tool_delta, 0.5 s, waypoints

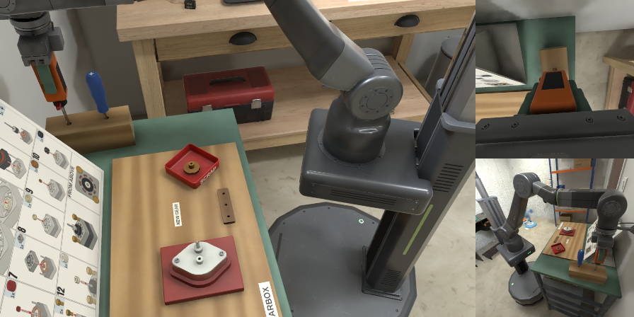R -394 523 714, -5 100 -2, -21 1 98, 42. Base. Camera 1564, 0 73 68, 100 0 0

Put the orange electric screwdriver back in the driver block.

R499500531500500500530
